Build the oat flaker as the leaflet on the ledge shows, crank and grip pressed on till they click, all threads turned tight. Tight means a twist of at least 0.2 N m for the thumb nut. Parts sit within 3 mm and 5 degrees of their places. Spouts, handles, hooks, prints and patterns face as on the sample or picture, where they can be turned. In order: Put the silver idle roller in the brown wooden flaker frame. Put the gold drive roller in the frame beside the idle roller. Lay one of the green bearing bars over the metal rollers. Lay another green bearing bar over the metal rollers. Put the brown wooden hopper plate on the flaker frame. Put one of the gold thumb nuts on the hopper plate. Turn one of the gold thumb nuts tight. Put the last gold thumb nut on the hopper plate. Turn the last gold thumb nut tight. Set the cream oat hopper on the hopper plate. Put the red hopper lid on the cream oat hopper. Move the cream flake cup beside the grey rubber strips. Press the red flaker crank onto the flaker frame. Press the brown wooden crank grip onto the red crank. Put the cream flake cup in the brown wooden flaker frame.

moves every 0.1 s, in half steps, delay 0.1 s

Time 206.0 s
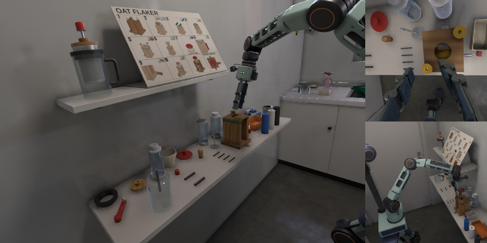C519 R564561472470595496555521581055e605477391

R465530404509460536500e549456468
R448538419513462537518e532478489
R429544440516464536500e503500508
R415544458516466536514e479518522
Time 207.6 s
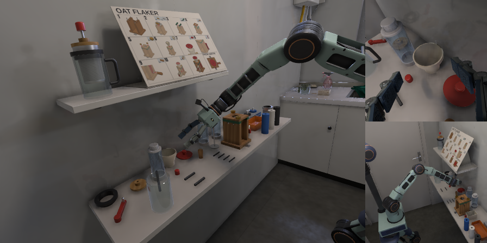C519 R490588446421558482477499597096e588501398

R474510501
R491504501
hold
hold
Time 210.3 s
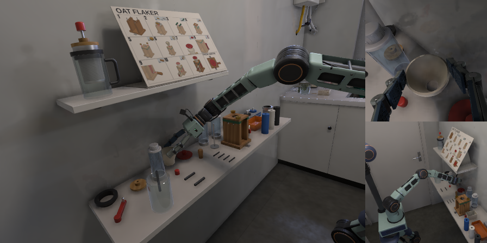C519 R475595444420558483478498598080e583514399

R577454511501520498500e530410462
R593454509500526496500e541402456
R599456505499526497500e547408458
R599458505499524497500
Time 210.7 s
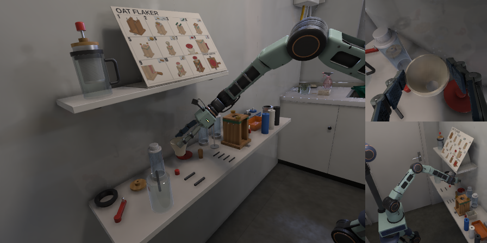C519 R491585446419559495492498600080e590495391

R599458505498522499500
R597456504498522499500
R596456508498522499500
R595452510499522502500
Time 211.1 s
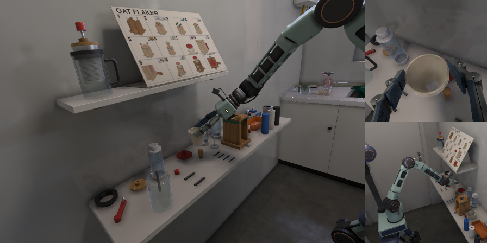C519 R513575447419559509510500599080e603477384

R595450516499522502500e573444473
R593448520499524502500
R590448527500526500500
R589446537500528500500
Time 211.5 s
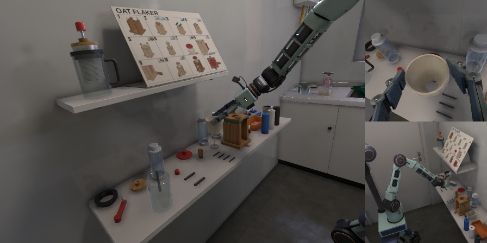C519 R533565450421557522528501596080e619465378

R580448547500528500500
R576450558500530500500
R568456574500532500500
R557466585502530501500
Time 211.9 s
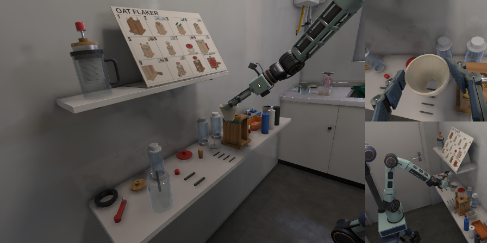C519 R552553459427557539548501588080e637457376

R546482591503520499500
R536496589501510496500
R522512569
R510520540501500498500e457516517
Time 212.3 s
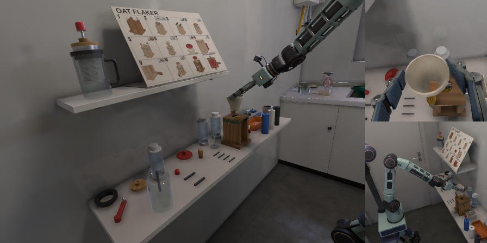C519 R563549478435557550561500580080e637457379

R504514517
hold
hold
hold
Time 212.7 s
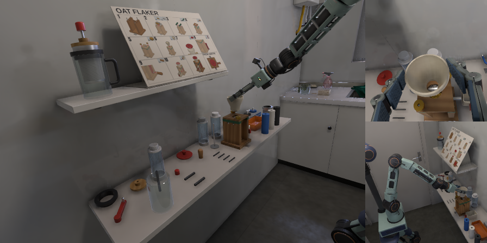C519 R564552484435558550561499580080e631459382

hold
hold
R499502502
R499506502
R500510500
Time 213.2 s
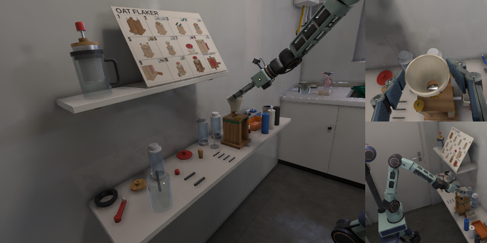C519 R564552484435558550560499580080e631459382

R500512500
R500512500
R500510500
R500510500
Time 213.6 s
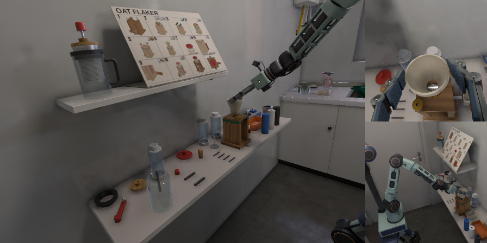C519 R564555484435558550560499580080e629460383

R500510500
R498512499
R500512500
R500510500
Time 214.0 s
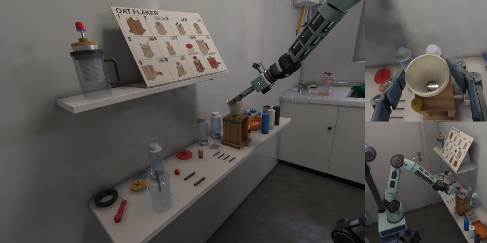C519 R564557484435558550560499580080e627461383

R500510500
R500512500
R500512500
R500510500
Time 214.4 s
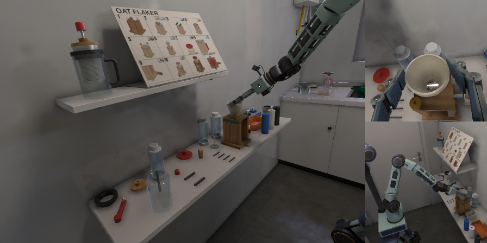C519 R564560484435558550560499580080e625462384

R500510500
R500510500
R502510501
R502508501
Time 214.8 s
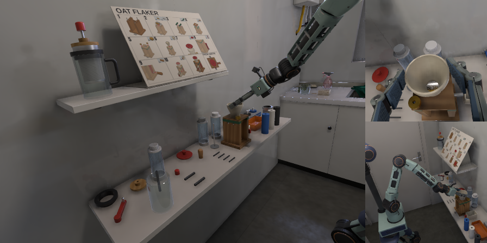C519 R564561484435557550560499580080e624463385

R500500500
hold
hold
hold
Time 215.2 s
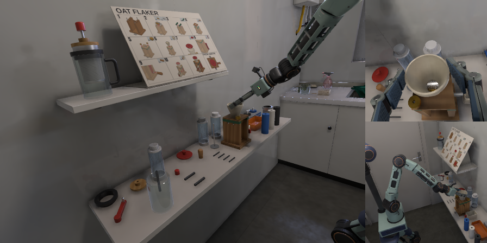C519 R564561484435558550560499580080e624463385

hold
hold
R500500500500500500515
hold
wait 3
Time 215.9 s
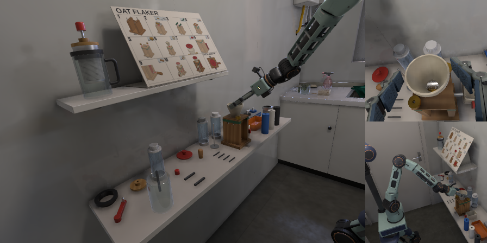C519 R564561484435558550560499580096e624463385

hold
R510490491
R522478483
R530470478
